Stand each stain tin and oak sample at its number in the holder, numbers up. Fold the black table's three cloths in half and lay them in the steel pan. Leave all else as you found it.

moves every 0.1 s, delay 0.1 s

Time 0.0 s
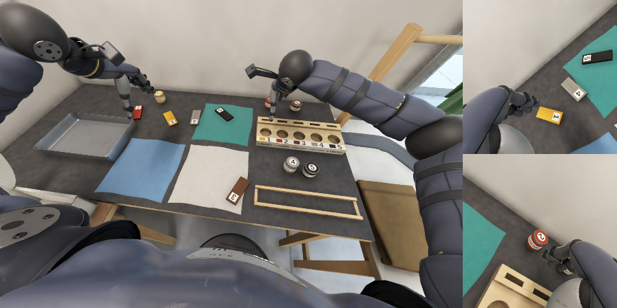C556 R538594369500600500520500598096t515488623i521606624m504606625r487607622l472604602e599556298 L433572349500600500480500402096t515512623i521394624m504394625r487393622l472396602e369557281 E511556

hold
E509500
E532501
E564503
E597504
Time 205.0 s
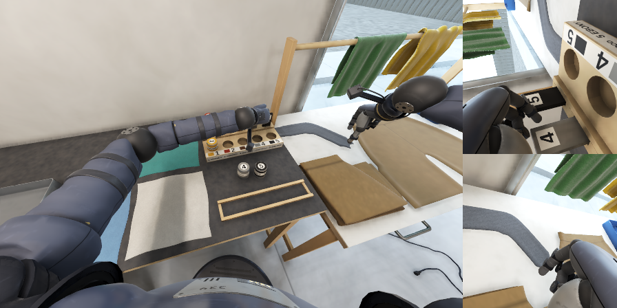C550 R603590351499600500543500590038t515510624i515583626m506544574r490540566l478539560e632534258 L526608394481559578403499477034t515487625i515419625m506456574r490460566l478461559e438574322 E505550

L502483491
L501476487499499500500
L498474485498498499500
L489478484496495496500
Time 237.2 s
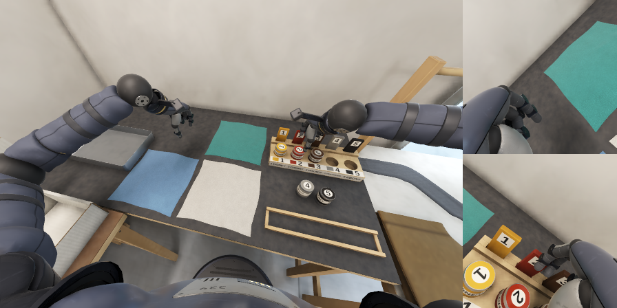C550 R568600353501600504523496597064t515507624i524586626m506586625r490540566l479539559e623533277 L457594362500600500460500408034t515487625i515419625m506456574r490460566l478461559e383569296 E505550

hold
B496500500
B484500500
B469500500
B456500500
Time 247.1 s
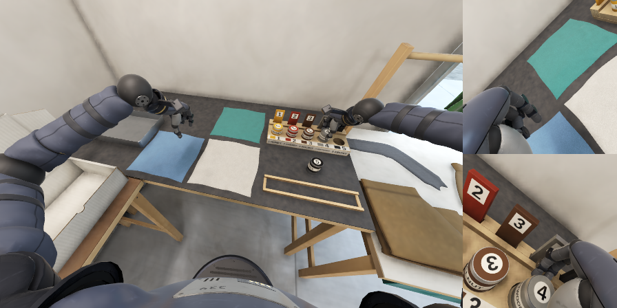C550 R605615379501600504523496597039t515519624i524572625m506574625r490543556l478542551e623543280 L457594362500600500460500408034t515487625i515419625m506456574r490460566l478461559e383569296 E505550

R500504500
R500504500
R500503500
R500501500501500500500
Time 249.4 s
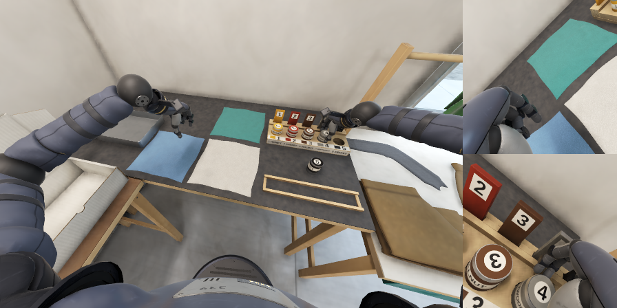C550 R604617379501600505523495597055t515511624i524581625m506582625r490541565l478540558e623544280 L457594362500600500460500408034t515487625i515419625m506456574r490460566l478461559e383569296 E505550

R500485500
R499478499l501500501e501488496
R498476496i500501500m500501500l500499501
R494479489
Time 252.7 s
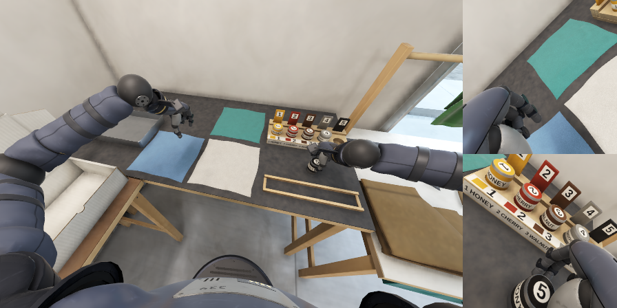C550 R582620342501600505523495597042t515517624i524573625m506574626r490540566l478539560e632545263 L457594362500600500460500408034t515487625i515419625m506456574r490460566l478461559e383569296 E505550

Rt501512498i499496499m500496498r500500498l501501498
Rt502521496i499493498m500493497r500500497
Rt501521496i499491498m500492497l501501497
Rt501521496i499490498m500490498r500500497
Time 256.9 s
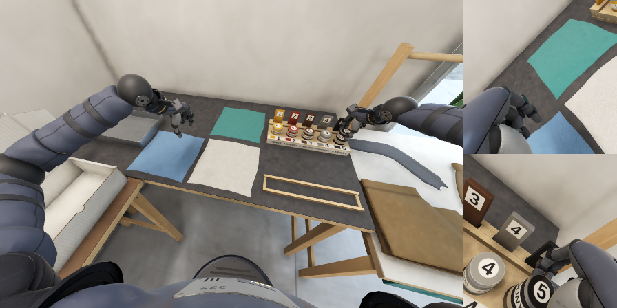C550 R622611375502600504523496597039t515519624i524572625m506574625r490542556l478542551e627543272 L457594362500600500460500408034t515487625i515419625m506456574r490460566l478461559e383569296 E505550

Rt500520496r500501500
hold
hold
R500501500
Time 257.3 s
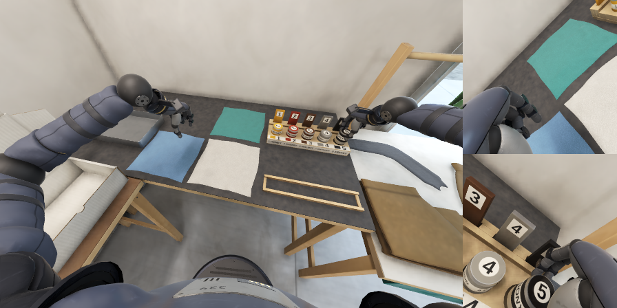C550 R622611375502600504523496597039t514519624i524572625m506574625r490543556l478542551e627543272 L457594362500600500460500408034t515487625i515419625m506456574r490460566l478461559e383569296 E505550

R500502500
R500504500
R500504500
R500504500
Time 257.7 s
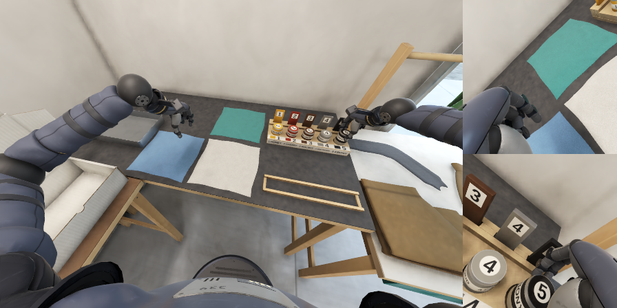C550 R622613375501600504523496597039t514519624i524572625m506574625r490543556l478542551e627543273 L457594362500600500460500408034t515487625i515419625m506456574r490460566l478461559e383569296 E505550

R500504500
R500504500
R500504500
R500504500
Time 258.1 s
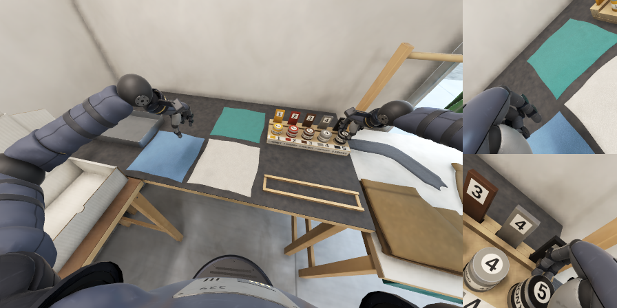C550 R622615375501600504523496597039t514519624i524572625m506574625r490543556l478542551e627544273 L457594362500600500460500408034t515487625i515419625m506456574r490460566l478461559e383569296 E505550

R500504500
R500504500
R500504499
R500503499
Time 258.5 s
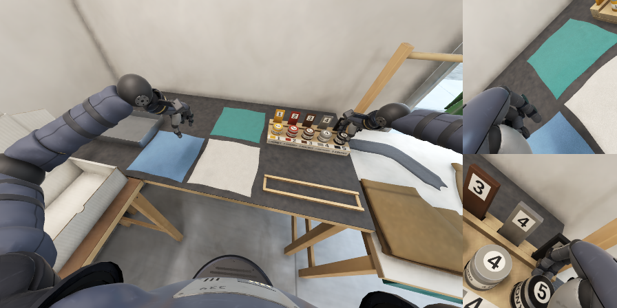C550 R622617375502600504523496597039t514519624i524572625m506574625r490543556l478542551e627545274 L457594362500600500460500408034t515487625i515419625m506456574r490460566l478461559e383569296 E505550

Rt502520496
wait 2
Rt501510498i500495499m500495498
R500501500t499500500i500499500m500499500
Rt500498500i500502500m500501500
Rt500497500i500503500m500503500
Rt500497500i500504500m500504500
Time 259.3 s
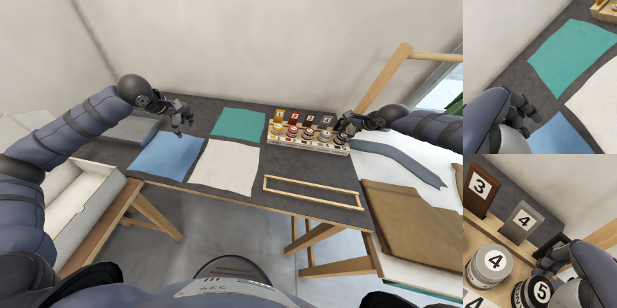C550 R622617375502600504523496597044t514517624i524574625m507576625r490543556l478542551e627545274 L457594362500600500460500408034t515487625i515419625m506456574r490460566l478461559e383569296 E505550

Rt500494500i500507500m500507500r500499502l500499501
Rt501495500i499506500m500505500r500497503l500500503
Rt501497500r500498506l500499503
Rr500499504l501497504
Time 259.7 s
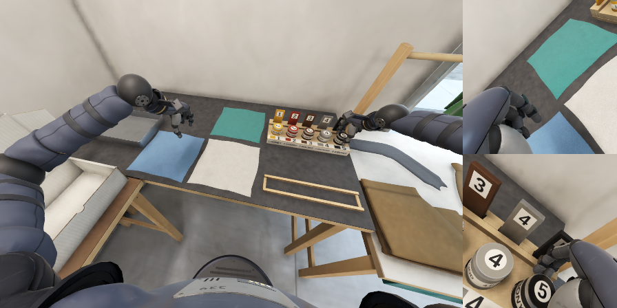C550 R622617375502600504523496597055t515511624i524581625m507582625r490540559l478541554e627545274 L457594362500600500460500408034t515487625i515419625m506456574r490460566l478461559e383569296 E505550

R500500500r500500503l501498505
Rr500500502l500500503
Rr500500502l500501503
Rr500500502l500500502
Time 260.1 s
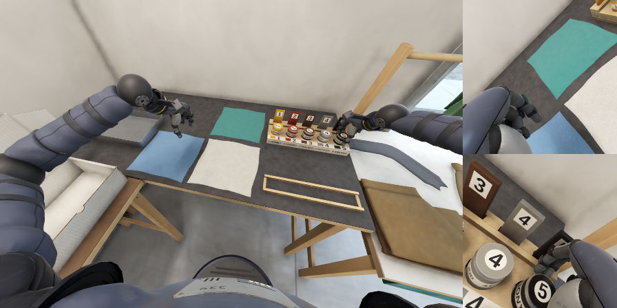C550 R622617375502600504523496597056t515511624i523581625m507582625r490540564l478540559e627545274 L457594362500600500460500408034t515487625i515419625m506456574r490460566l478461559e383569296 E505550

Rr500500502
Rr500500502
R500497500l501500500 L500498500
R500491500r500500501e499489501 L500491500e500491500
R500483500e499481501 L500482500e500482500
R499477500e500478501 L500478499e500479500
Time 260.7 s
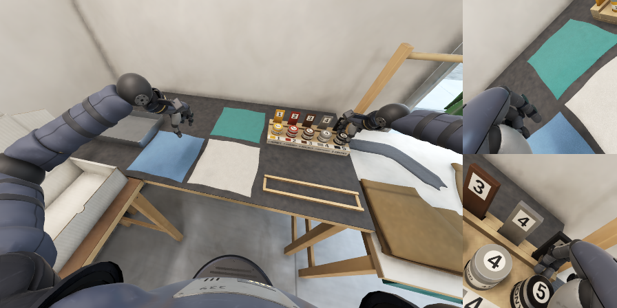C550 R622617375502600504523496597056t515511624i523581625m507582625r490540566l479539559e627543274 L457594362500600500460500408034t515487625i515419625m506456574r490460566l478461559e383567296 E505550

R500478499e500479500 L500479499e500480500
R500483500e500481501 L500483500e500481499
R500491500e500489501 L500491500e499488499
Le500497500
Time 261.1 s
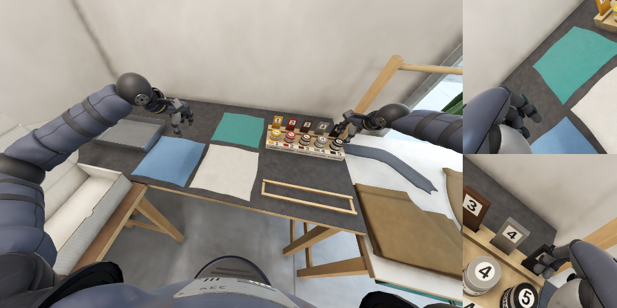C550 R622617375502600504523496597056t515511624i523581625m507582625r490540566l479539559e627544274 L457594363500600500460500409034t515487625i515419625m506456574r490460566l478461559e383569296 E505550

hold
hold
hold
R499491499
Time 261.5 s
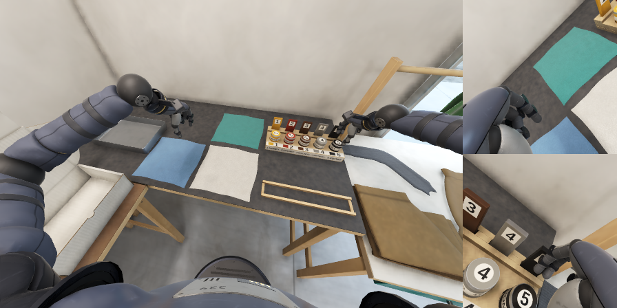C550 R622617375502600504523496597056t515511624i523581625m507582625r490540566l479539559e627544274 L457594362500600500460500408034t515487625i515419625m506456574r490460566l478461559e383569296 E505550

R498483498
R494477496
R488476494i500501500
R479478492
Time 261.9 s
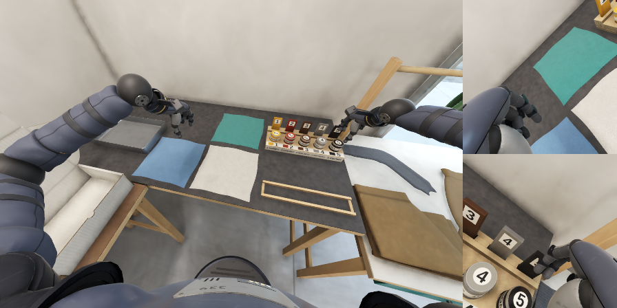C550 R620610374502600504523496597056t515511624i523581625m507582625r490540566l479539559e628541271 L457594362500600500460500408034t515487625i515419625m506456574r490460566l478461559e383569296 E505550

R470483491i500501500m500501500
R463488490500500501500
R459491489
R458494489e496492505
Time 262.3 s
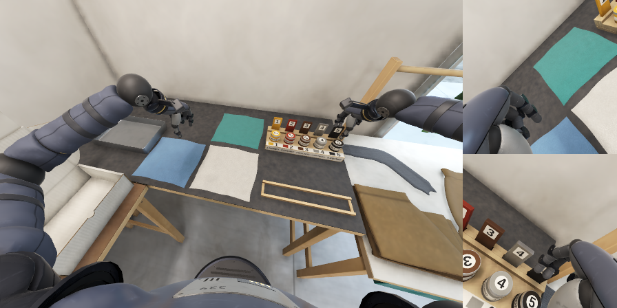C550 R606603370501600504523496597056t515511624i524582625m507583625r490540566l479539559e628538270 L457594362500600500460500408034t515487625i515419625m506456574r490460566l478461559e383569296 E505550

R458497489e494491508
R457500489499498500500
R457500489
R457501489499498500500
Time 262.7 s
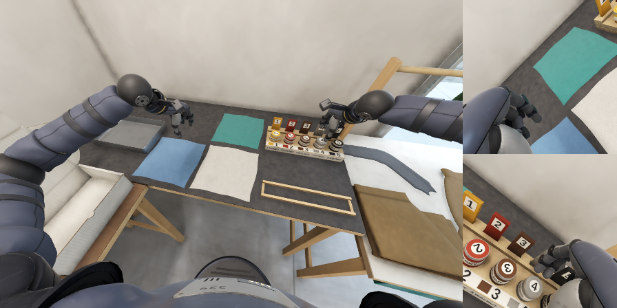C550 R587602365501600504521496598056t515511624i524582625m507583625r490540566l479539559e625536274 L457594362500600500460500408034t515487625i515419625m506456574r490460566l478461559e383569296 E505550

R457501489499498501500
R457501489
R458500489499498500500e484492519
R457500489
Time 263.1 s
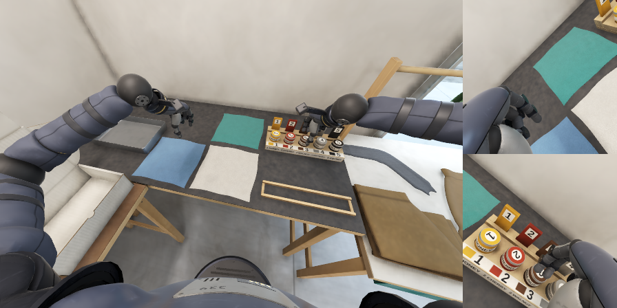C550 R568602360500600503519497598056t515511624i524582625m507583625r490540566l479539559e620533281 L457594362500600500460500408034t515487625i515419625m506456574r490460566l478461559e383569296 E505550

R457500489499498500500
R457501489
R458501489499498500500
R458501489499498501500
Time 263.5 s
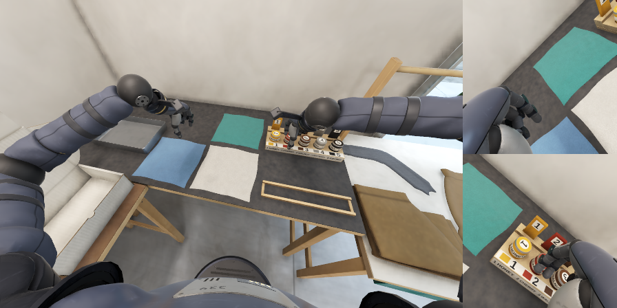C550 R549603356501600502517498599056t515511624i524582625m507583625r490540566l479539559e611532291 L457594362500600500460500408034t515487625i515419625m506456574r490460566l478461559e383569296 E505550

R457500489499498501500e472494521
R457500489
R458500489499499500500
R461501490499498500500
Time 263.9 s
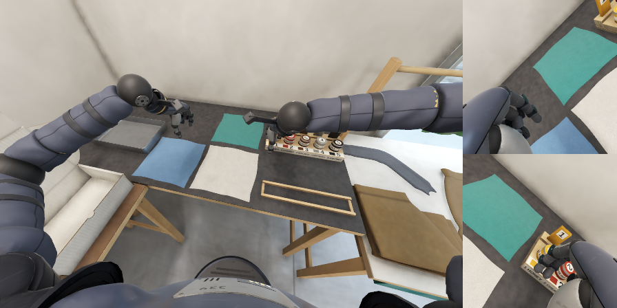C550 R531603351500600501515499599056t515511624i524582625m507583625r490540566l479539559e598530300 L457594362500600500460500408034t515487625i515419625m506456574r490460566l478461559e383569296 E505550

R465501491499498500500
R473500493
R480500495
R489500497
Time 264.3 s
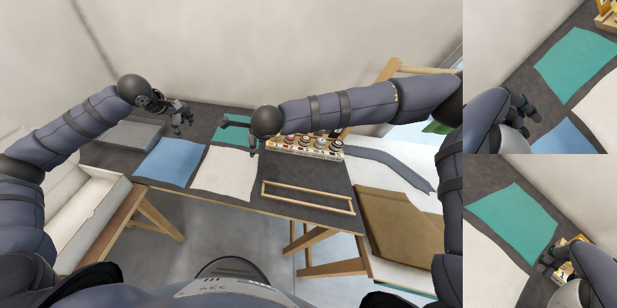C550 R517603347500600500513500599056t515511624i524582625m507583625r490540566l479539559e588530305 L457594362500600500460500408034t515487625i515419625m506456574r490460566l478461559e383569296 E505550

hold
hold
hold
L500500500
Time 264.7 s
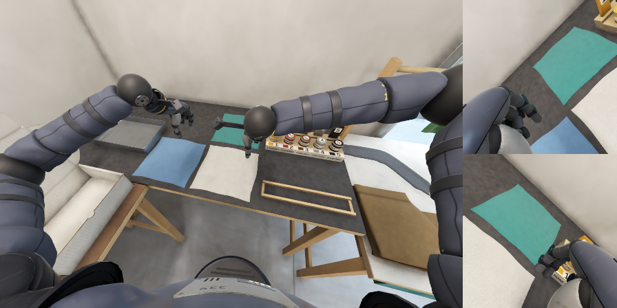C550 R515603347500600500513500599056t515511624i524582625m507583625r490540566l479539559e587530306 L457594362500600500460500408034t515487625i515419625m506456574r490460566l478461559e383569296 E505550

B500500501
B500500508
B500500520
R499500500 B500500535
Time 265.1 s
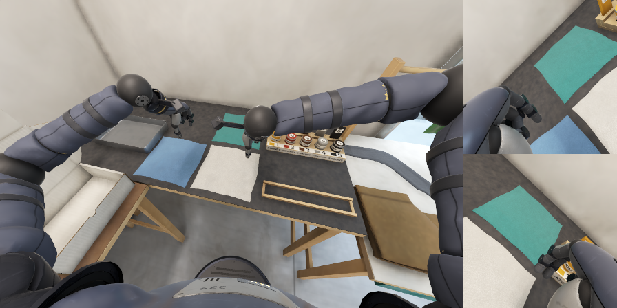C550 R515603347500600500513500599056t515511624i524582625m507583625r490540566l479539559e587530306 L457594362500600500460500408034t515487625i515419625m506456574r490460566l478461559e382569296 E505550

R497500500500499500500 L497500499 B500500548
B500500559
R498499499 B500500566
B500500571
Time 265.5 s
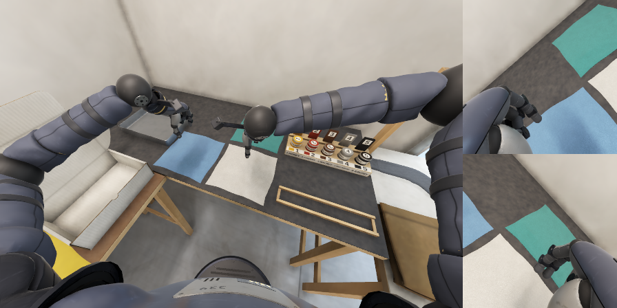C550 R515603347500600500512500599056t515511624i524582625m507583625r490540566l479539559e588530306 L456594362500600500460500408034t515487625i515419625m506456574r490460566l478461559e383569296 E505550

B500500573
R500500500 B500500572
B500500567
B500500560
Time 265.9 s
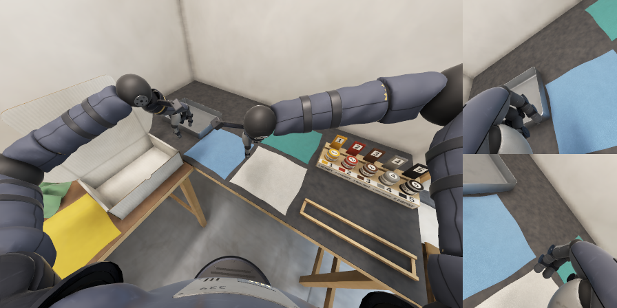C550 R514603347500600500512500599056t515511624i524582625m507583625r490540566l479539559e588530306 L457594362500600500460500408034t515487625i515419625m506456574r490460566l478461559e383569296 E505550

B500500551
B500500539
R502500499 B500500525
L502500500 B501500511
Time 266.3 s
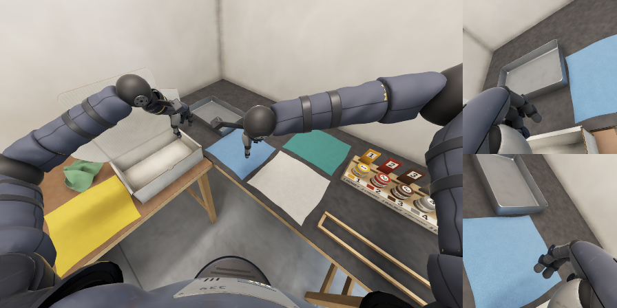C550 R515603347500600500512500599056t515511624i524582625m507583625r490540566l479539559e588530306 L457594362501600500460500408034t515487625i515419625m506456574r490460566l478461559e383569296 E505550

R503500500 L503500501 B508500502
B522500499
B537500499
L500503506 B546500499
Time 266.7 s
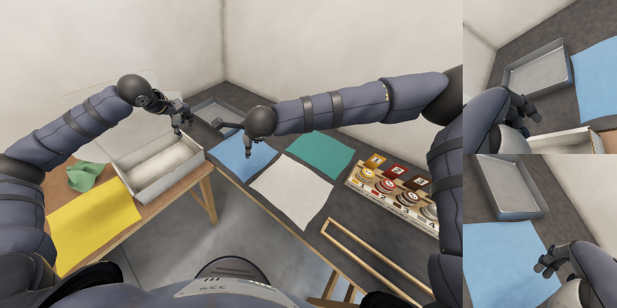C550 R515602347500600501512499599056t515511624i524582625m507583625r490540566l479539559e588530308 L457594363500600501460501408034t515487625i515419625m506456574r490460566l478461559e383569298 E505550

B546500500
B538500500
B524500500
B509500498
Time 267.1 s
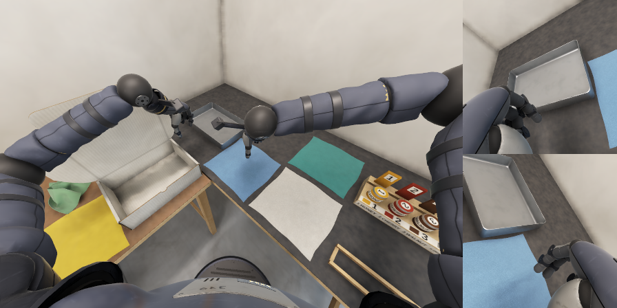C550 R515604346500600499512501599056t515511624i524582625m507583625r490540566l479539559e588530303 L457595362500600499460499408034t515487625i515419625m506456574r490460566l478461559e383569294 E505550

B501500489
B499500475
R501499499500501500500 L502499499 B499500461
B500500449
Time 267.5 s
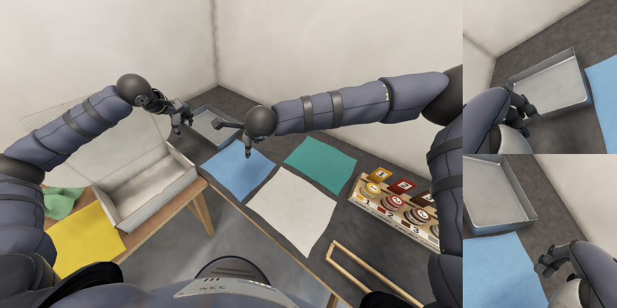C550 R515602347500600500512500599056t515511624i524582625m507583625r490540566l479539559e588530307 L457594363501600501460501408034t515487625i515419625m506456574r490460566l478461559e384569298 E505550

R503502504 B500500439
L502500500 B500500432
B500500428
R501498497 B500500427
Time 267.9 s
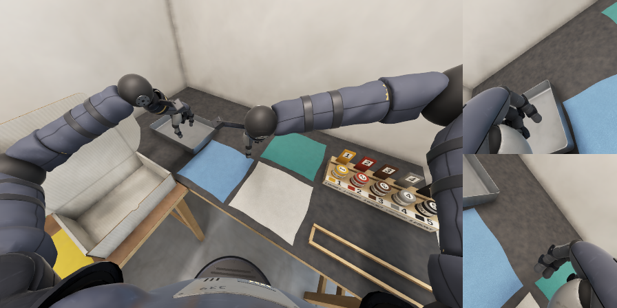C550 R515603347500600500513501599056t515511624i524582625m507583625r490540566l479539559e588530306 L457594363500600500460500409034t515487625i515419625m506456574r490460566l478461559e383569297 E505550

B500500430
B500500436
B500500444
R499500499 L499499499 B500500455
